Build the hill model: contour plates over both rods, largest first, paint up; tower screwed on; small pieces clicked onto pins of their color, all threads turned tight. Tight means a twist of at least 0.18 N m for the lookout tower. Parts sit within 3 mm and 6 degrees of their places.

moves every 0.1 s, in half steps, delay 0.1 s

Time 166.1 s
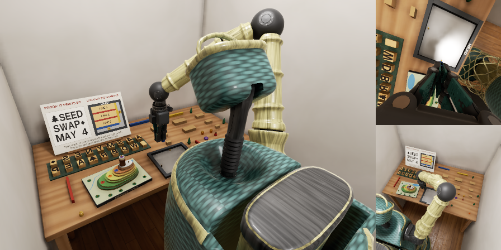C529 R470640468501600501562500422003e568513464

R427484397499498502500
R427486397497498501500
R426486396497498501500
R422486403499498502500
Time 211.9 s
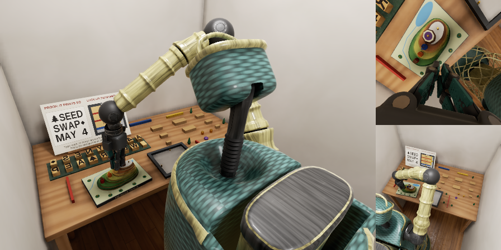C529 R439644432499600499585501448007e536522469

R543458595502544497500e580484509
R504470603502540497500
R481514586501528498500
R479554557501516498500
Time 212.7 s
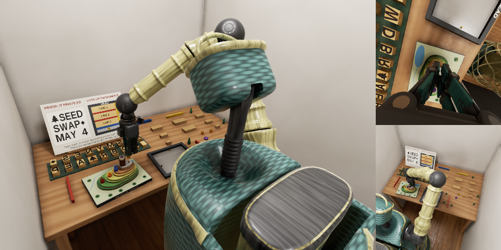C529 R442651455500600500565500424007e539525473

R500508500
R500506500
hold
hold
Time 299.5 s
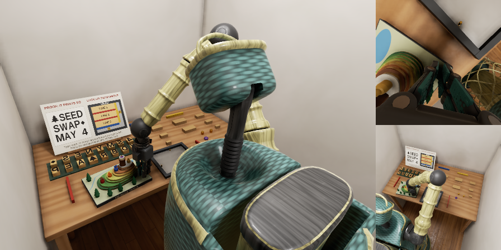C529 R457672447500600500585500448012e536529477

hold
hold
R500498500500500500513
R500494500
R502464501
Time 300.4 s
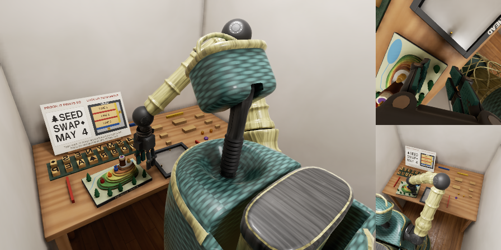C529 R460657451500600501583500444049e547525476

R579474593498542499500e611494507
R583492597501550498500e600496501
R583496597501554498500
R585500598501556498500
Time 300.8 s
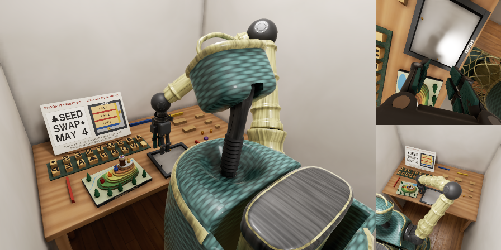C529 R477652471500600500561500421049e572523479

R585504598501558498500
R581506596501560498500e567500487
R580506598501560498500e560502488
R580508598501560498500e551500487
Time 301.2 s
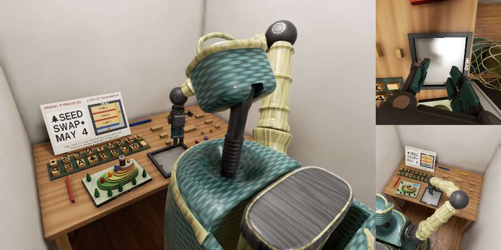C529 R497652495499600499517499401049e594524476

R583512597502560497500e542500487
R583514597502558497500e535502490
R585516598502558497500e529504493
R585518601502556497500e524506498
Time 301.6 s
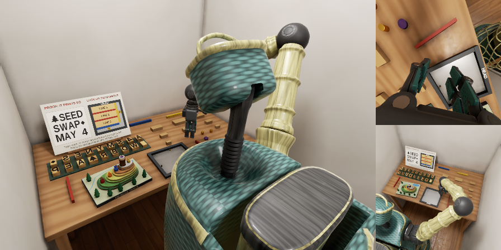C529 R515655516499600499473499404049e603526475

R584520600502552497500e519508504
R581522596501548498500e516512509
R574524588501540498500e514514512
R558528567502526497500e506516517
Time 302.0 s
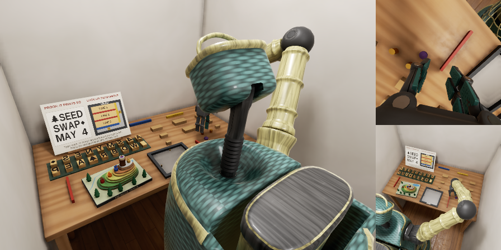C529 R531659534499600499444498417049e608528476

R538532542504512498500
R518526521
R506516506
R500508500
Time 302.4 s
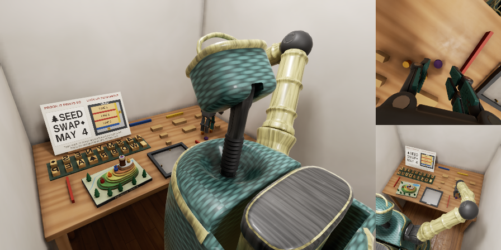C529 R538665542500600500438500422049e609532480

hold
R498502499
hold
hold
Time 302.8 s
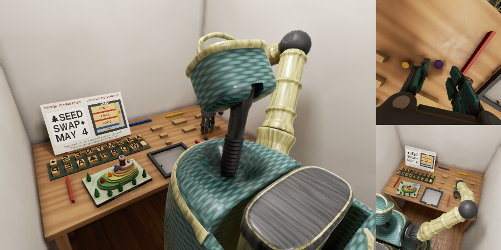C529 R538665542500600500438500422049e608532481

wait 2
R500522500500500500491
R500544500
R500554500
R500552500
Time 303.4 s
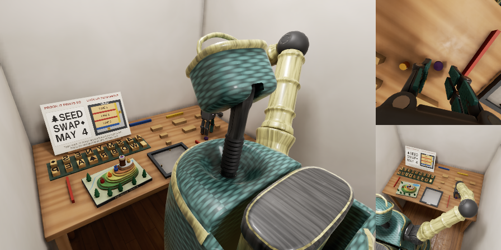C529 R538672542500600500438500422040e605534484

R499540497e490518522
R499526497500502500500
R501512498
R500504500
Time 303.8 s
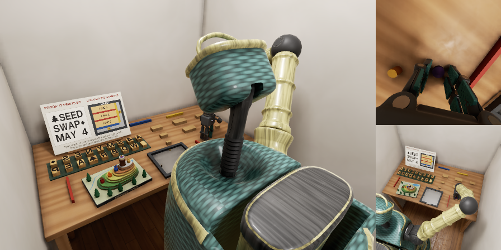C529 R538680542500600500437500422040e603537488

hold
R498498499500500500461
hold
hold
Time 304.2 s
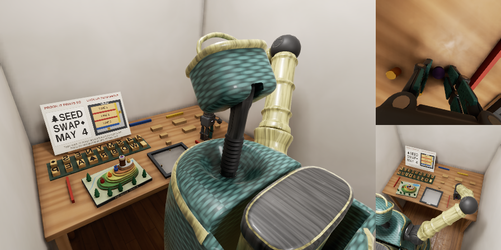C529 R538680542500600500437500422036e603537488

hold
R500496500
R500482500
R500464500
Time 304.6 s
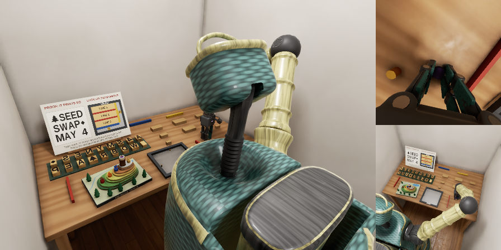C529 R538679542500600500437500422024e603536487

R499454497
R499454497
R498472499
hold
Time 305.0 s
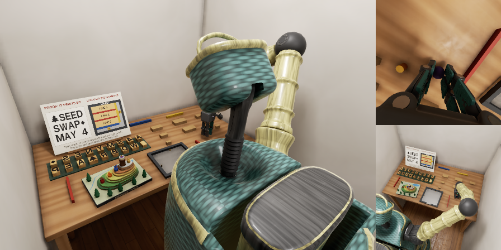C529 R538670542500600500437500422024e606533483

R500500500
hold
hold
hold
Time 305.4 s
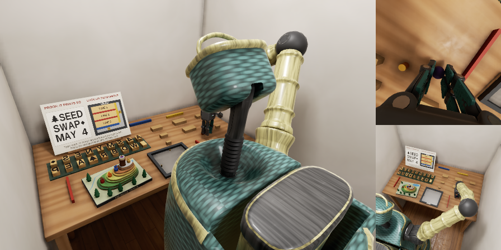C529 R538670542500600500437500422024e606533483

R477490480e491492495
R450478458e476480486
R429466439e458466476
R419460429e451462472
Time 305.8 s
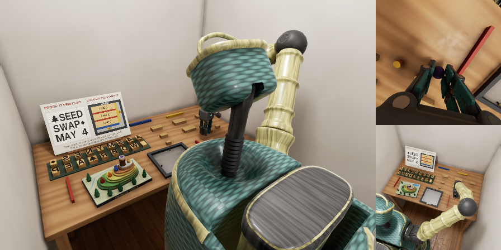C529 R531667536500600500437500422024e601529480

R414460424e448462470
R414460424e450466471
R413460423e448468470
R409460421e446470470
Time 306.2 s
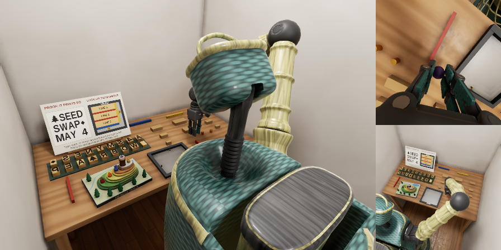C529 R512658520501600500437501422024e588520473

R409464421e443472470
R411466422e443474470
R411468422e442478469
R409470421e439482470
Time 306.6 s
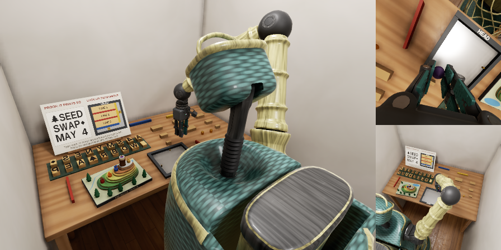C529 R495652505501600501437501422024e578515467

R407472420e437484469
R407472420e437484469
R407474420e435488468
R407476420e435490468
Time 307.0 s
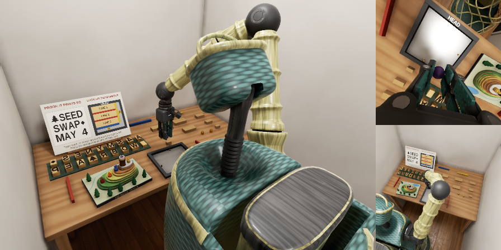C529 R476646488501600501437501422024e563511459

R406478422e434494467
R408478423e434496467
R406480422e432498466
R407484420e431500463
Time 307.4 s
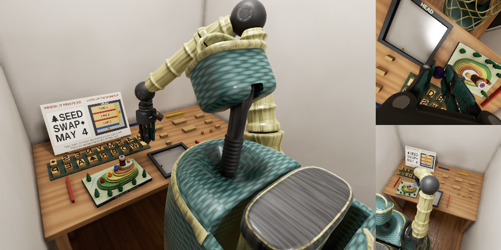C529 R456641470501600500437501422024e548509451

R410488424e433504464
R418490430e437506469
R436500446e448508478
R458510465e461510487
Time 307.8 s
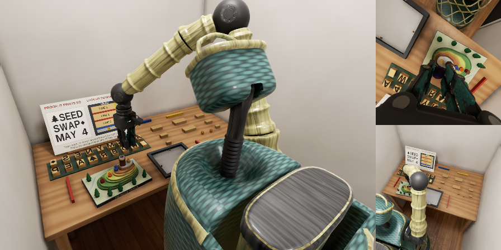C529 R435638452501600500437501422024e530510441

R478514483e477508496
R493512496e489504503
R500508500e496502503
R500504500e499502502
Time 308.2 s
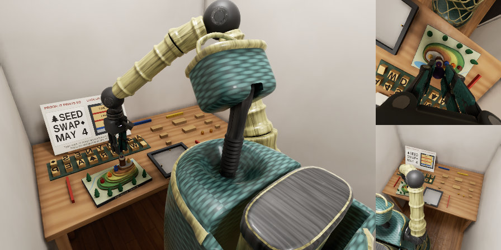C529 R431641449500600500437500422024e527511441

hold
hold
hold
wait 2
R507512495
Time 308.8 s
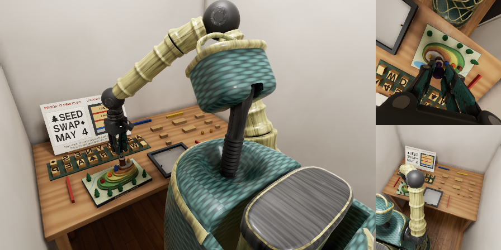C529 R431642449500600500437500422024e527511441

R514524492
R510520494
R504508498
R501504498
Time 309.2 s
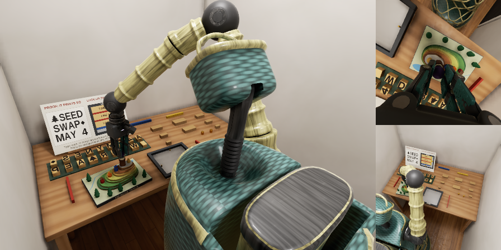C529 R433645448500600500437500422024e526511441

R500506500
R500508500
R500508500
R500506500
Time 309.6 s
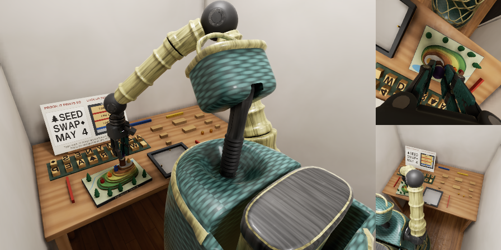C529 R433647448500600500437500422024e525512441

hold
hold
hold
R500504500
R500510500
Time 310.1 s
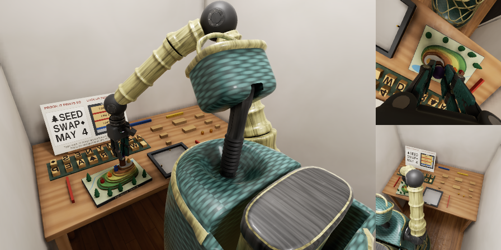C529 R433648448500600500437500422024e524512441

R500512500
R500512500
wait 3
R500516500
R501520498
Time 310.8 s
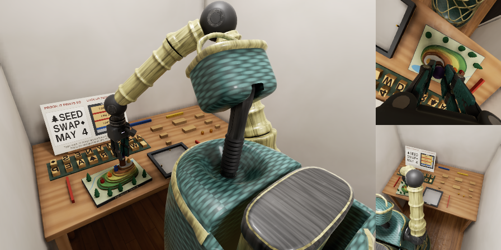C529 R433648448500600500437500422024e524512441

R500520500
hold
hold
R500516500
hold
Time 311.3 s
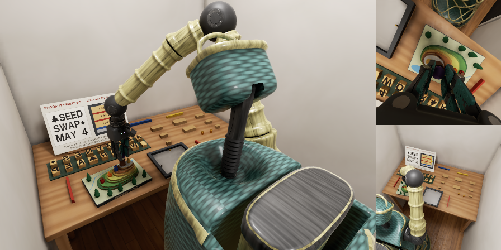C529 R433649447500600500437500422024e524512441

hold
R500506500
R500498500
R500496500
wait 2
R500496500501500498513
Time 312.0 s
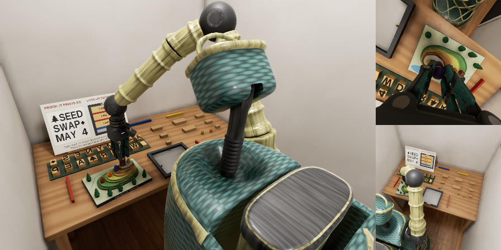C529 R433649447500600500437500422024e524512441

R500494500
R500470500
R504444498500500500523
R517420494e559474492
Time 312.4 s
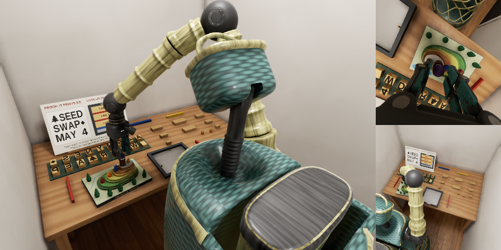C529 R433642447500600500437500422049e528510439

R533414486
R552430481
R565456475
R558476478
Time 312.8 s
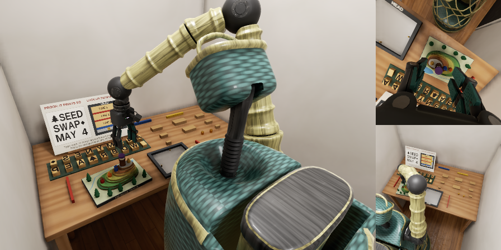C529 R443627444500600500437500422060e544503435

R543488485e547494510
R521496491e525502521
hold
hold
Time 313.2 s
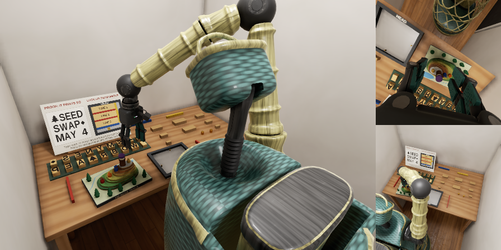C529 R449626442500600500437500422060e550503437

hold
hold
hold
hold
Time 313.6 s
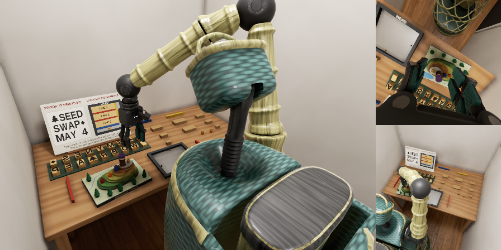C529 R449626441500600500437500422060e550503437

hold
hold
hold
hold
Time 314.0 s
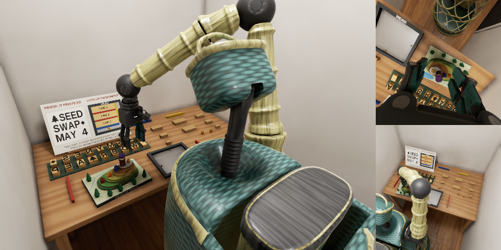C529 R449626441500600500437500422060e550503437

hold
hold
hold
hold
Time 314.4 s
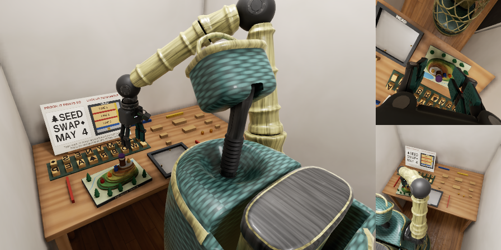C529 R449626441500600500437500422060e550503437

done
